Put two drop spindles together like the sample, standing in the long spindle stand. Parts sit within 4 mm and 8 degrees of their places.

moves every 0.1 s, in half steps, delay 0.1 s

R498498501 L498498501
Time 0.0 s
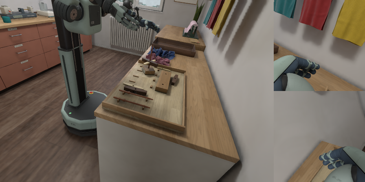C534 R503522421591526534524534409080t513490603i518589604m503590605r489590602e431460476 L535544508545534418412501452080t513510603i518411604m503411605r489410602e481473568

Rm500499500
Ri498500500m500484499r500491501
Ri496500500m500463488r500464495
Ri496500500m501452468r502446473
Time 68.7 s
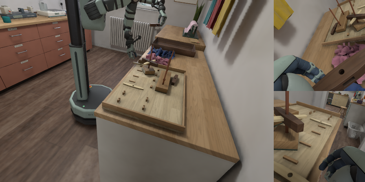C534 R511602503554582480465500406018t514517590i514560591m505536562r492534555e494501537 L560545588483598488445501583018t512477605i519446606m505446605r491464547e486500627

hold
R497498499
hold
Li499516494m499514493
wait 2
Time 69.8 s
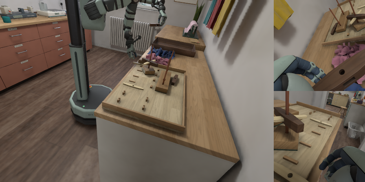C534 R511602503554582480465500406017t514519590i514560591m506536562r492534556e495501536 L560545588483598488445501583018t512477605i520446606m505446605r491464547e486500627

hold
R502510499
R507520496503504501500
R510530497503506501500
R508534498
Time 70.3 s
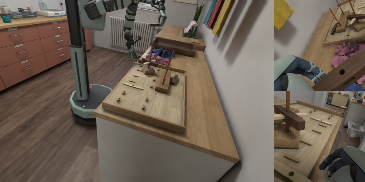C534 R512604503553582480464500407017t514519590i514560591m506536562r492534556e496503535 L559545588483598488445501583018t512477605i520446606m505446605r491464547e486500627

R504530498500502500500
R499524498
R497516499
R498508501
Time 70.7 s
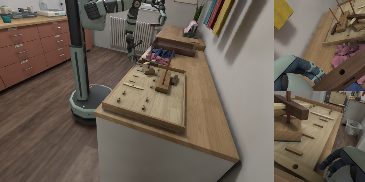C534 R513611502553582479462501407017t514519590i514560591m506536562r492534556e498509536 L560545588483598488445501583018t512477605i520446606m505446605r491464547e486500627

hold
R497500499
Rt500501500i500499500
Rt500504500i500495500
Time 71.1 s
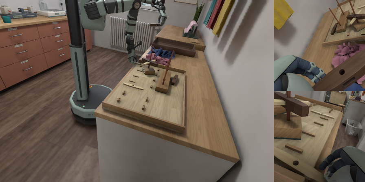C534 R513612502553582479462501407017t514519590i514560591m506536562r492534556e498510536 L560545588483598488445501583018t512477605i520446606m505446605r491464547e486500627

hold
Rt501504500i501495500
Ri501495500
Ri501495500
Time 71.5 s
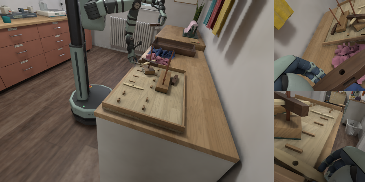C534 R513612502553582479462501407011t514522590i515555591m506536562r492534556e498510536 L560545588483598488445501583018t512477605i520446606m505446605r491464547e486500627

Rt500502500i500495500 Lt505470488
Rt500503500i500495500
Rt500501500i499500500
Rt500502499i501497498m500500499r500500499
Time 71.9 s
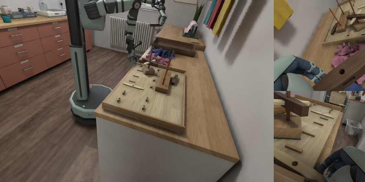C534 R513612502553582479462501407007t515524591i515551592m506536562r492534556e498510536 L560545588483598488445501583018t513477605i520446606m505447605r491464547e486500627

Rt500506497i501494496m500500497r500500497
Rt501509496i502491495
Rm500500497
Rt501509497i502490496m500500497r500500498
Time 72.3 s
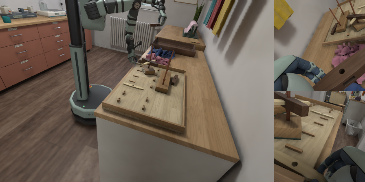C534 R513612502553582479462501407006t515525590i515551591m506536560r492534554e498510536 L560545588483598488445501583018t513477605i520446606m505447605r491464547e486500627

Rr500500498
Rm500500497r500500498
Rt501509496i501490495r500500498
L495498498
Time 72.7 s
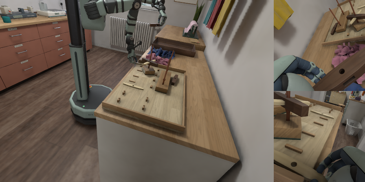C534 R513612502553582479462501407006t515525590i516550592m506537557r492534552e498510536 L559545588483598488445501583018t513477605i520446606m505447605r491464547e486500627

R498494501m500500498r500500498 L485496492500494500500
R498482501 L471492483500488500500
R497458499m500500498r500501498 L457488477500482500500
R500440500500496500500 L447486470498478501500
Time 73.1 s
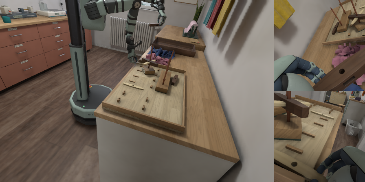C534 R513610502553582479462501407006t515525590i515550592m506537554r492534549e498509536 L557545586483598487441500581018t513477605i520446606m505447605r491464547e483493626

R512438505500482500500 L445488469498474501500
R522446513500470500500m500501499r500501499 L446492471498474501500
R529456517499464498500 L446500471498476501500
R529464519499462498500 L447508470499476503500
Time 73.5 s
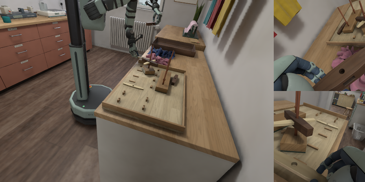C534 R516598504555583486474501403006t515525590i515550592m506537553r492535548e493496534 L546543580486598483428501569018t513477605i520446606m505447605r491464547e471476620

R529466519500462500500 L447516470499474503500
R529466517500462500500 L446522469499474503500
R529466517499462498500 L446526469500476500500
R529468517500462500500 L447528470500478500500t503470488e468482471
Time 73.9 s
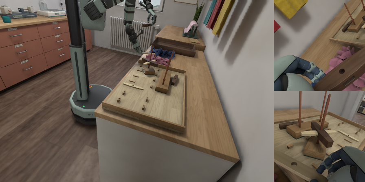C534 R523591509557582502502501400006t515525590i515550592m506538553r492536548e489489532 L535546573488597480416500554018t513477605i520446606m505447605r491464547e460468611

R531468518500462500500 L455524478498480501500e478488491
R531468518499462498500 L467518483498484501500e488492504
R529466519499462498500 L482510491e497498504
R529466519500462500500 Le503500501
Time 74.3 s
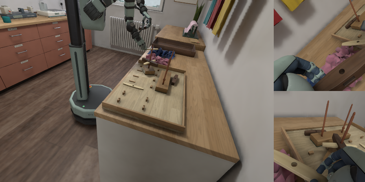C534 R530584513554582518531501405006t515525590i515550592m506538553r492536548e486482525 L526551568491597478409501541018t513477605i520446606m505447605r491464547e454464608

R529466519500462500500
R529466519500462500500 L497498499
R529468519500462500500
R529468519500462500500
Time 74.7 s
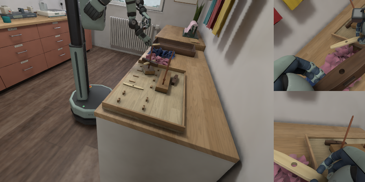C534 R537577517547582533556501417006t515525590i515550592m506538553r492536547e481475509 L525552567491597478408500540018t513477605i520446606m505447605r491464547e454464608

R529468519500462500500
R526470521500460500500
R523472520499460498500
R521474519499462498500
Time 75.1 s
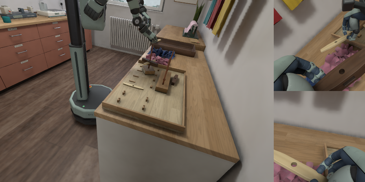C534 R544570522534582547580501440006t515525590i515550592m506538553r492536547e475475488 L525552567491597478408500540018t513477605i520446606m505447605r491464547e454464608

R519476520500462500500
R519478520500462500500
R517480521500460500500
R514484520500460500500
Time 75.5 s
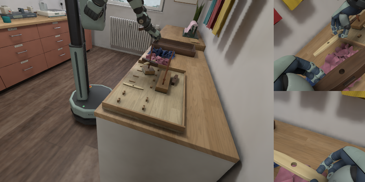C534 R548565525522581554592501461006t515525590i515550592m506538553r492536547e473477481 L525552567491597478408500540018t513477605i520446606m505447605r491464547e454464608

R512486519500462500500
R510486520500462500500
R508486521500462500500
R505488520500462500500
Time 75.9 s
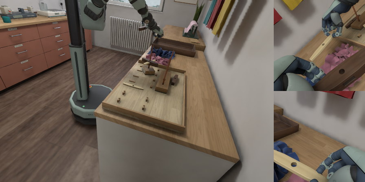C534 R551562529505581558600501490006t515525590i515550592m506538553r492536547e474480477 L525552567491597478408500540018t513477605i520446606m505447605r491464547e454464608

R505488520500462500500
R505490520500462500500
R504492521500462500500
R502492521502462499500
